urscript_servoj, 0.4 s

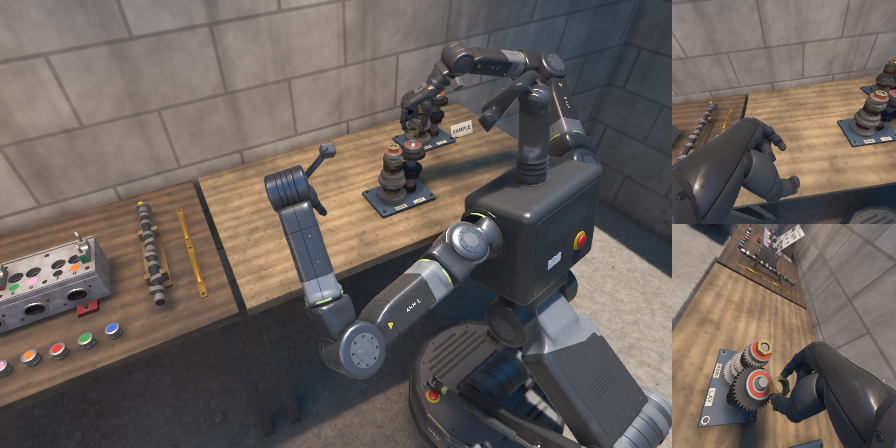R joints 134 35 -86 102 -72 69 -161, 479 -29 229, 0 0 -100, 60 80 0, 14, tips 15 27 124, 15 66 125, 6 46 62, -10 42 56, -22 41 51. L joints 129 99 -66 107 118 -94 30, 348 416 255, 0 -50 -87, -100 0 0, 27, tips 15 -18 124, 15 -76 125, 7 -43 74, -10 -40 66, -21 -39 59. Torso joints 134. Base. Camera -270 781 842, 61 -42 -67, -60 -80 -5
servoj([2.3446, 0.6084, -1.5089, 1.7800, -1.2581, 1.2066, -2.8106]) # right
rq_move(218) # right
set_thumb([0.015, 0.027, 0.124]) # right
set_index([0.015, 0.066, 0.125]) # right
set_middle([0.006, 0.046, 0.062]) # right
set_ring([-0.010, 0.042, 0.056]) # right
set_little([-0.022, 0.041, 0.051]) # right
servoj([2.2542, 1.7328, -1.1458, 1.8665, 2.0662, -1.6338, 0.5228]) # left
rq_move(184) # left
set_thumb([0.015, -0.018, 0.124]) # left
set_index([0.015, -0.076, 0.125]) # left
set_middle([0.007, -0.043, 0.074]) # left
set_ring([-0.010, -0.040, 0.066]) # left
set_little([-0.021, -0.039, 0.059]) # left
set_torso([0.134])
set_base([0.000, 0.000, 0.0000])

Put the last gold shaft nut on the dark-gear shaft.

servoj([2.3415, 0.5984, -1.5157, 1.8601, -1.2968, 1.1730, -2.7213]) # right
rq_move(255) # right
set_thumb([0.017, 0.047, 0.118]) # right
set_index([0.018, 0.046, 0.119]) # right
set_middle([0.007, 0.046, 0.062]) # right
set_little([-0.021, 0.041, 0.051]) # right
set_middle([0.007, -0.043, 0.073]) # left
set_little([-0.022, -0.039, 0.059]) # left
set_base([0.000, 0.000, -0.0001])
